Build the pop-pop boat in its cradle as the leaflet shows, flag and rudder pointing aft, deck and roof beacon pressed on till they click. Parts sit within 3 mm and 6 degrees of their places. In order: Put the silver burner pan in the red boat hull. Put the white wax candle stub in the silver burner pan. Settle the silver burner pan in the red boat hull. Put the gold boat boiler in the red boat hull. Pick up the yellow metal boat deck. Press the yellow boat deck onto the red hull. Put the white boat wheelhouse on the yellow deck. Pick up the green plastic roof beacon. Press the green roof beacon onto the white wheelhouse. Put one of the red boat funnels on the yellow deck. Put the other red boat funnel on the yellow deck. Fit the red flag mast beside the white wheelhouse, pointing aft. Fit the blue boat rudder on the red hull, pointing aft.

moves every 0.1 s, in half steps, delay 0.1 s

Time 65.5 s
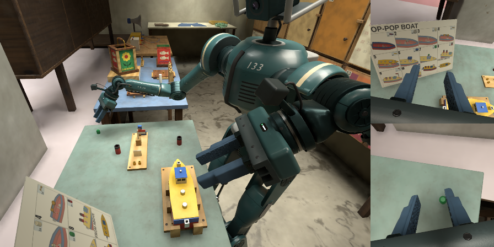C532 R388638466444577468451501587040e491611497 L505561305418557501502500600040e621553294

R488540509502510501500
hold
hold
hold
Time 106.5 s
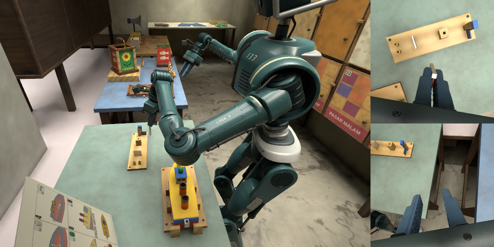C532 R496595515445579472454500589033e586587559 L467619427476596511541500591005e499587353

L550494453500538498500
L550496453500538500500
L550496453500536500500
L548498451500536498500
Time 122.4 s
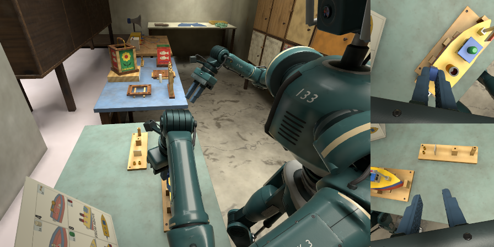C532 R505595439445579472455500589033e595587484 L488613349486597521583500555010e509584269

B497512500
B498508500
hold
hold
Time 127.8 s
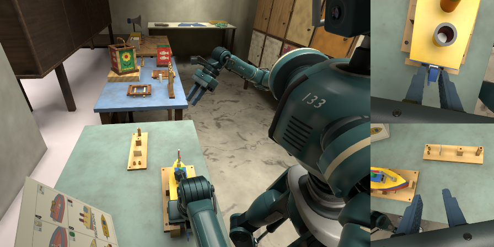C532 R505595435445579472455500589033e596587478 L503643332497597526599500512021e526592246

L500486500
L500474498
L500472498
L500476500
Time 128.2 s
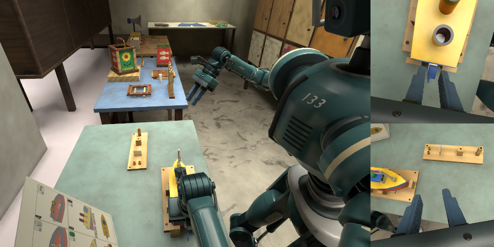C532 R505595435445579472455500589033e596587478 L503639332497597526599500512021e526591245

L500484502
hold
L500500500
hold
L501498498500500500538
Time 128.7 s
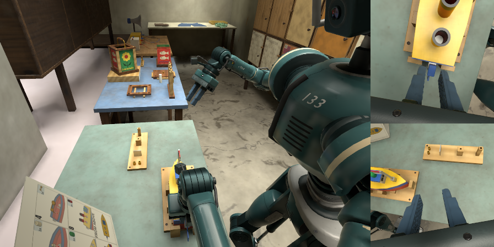C532 R505595435445579472455500589033e596587478 L503636332497597526599500512021e525590246

L508476492
L517450486
L522432480
L525422477
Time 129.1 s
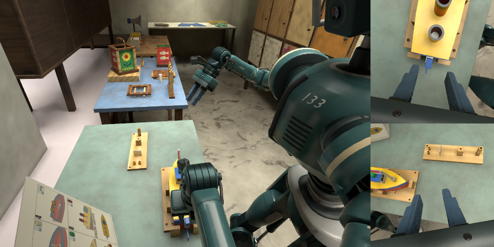C532 R505595435445579472455500589033e596587478 L506629329497597526599500512046e525588244

L527418477
L527422477
L524434480
L519450485
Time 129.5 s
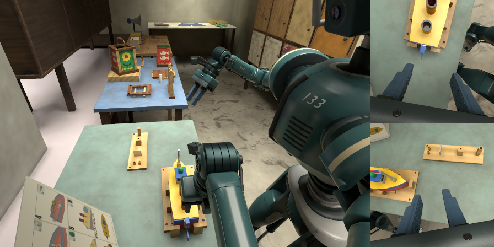C532 R505595435445579472455500589033e596587478 L512611324496597526599501512059e525580239

L509474494
L501492498
L500500500
hold
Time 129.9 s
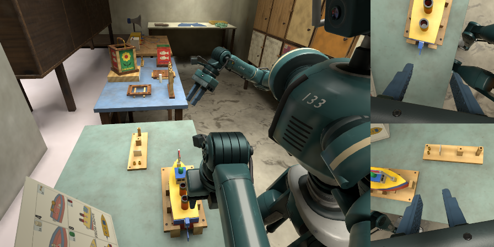C532 R505595435445579472455500589033e596587478 L514606323497597526599500512059e525576238

hold
hold
hold
hold
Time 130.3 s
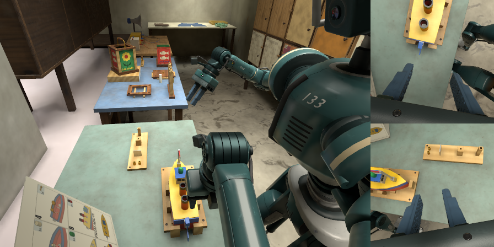C532 R505595435445579472455500589033e596587478 L514606323497597526599500512059e525577238

hold
hold
hold
hold
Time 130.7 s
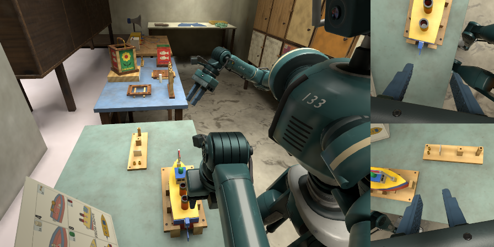C532 R505595435445579472455500589033e596587478 L514606323497597526599500512059e525577238

done
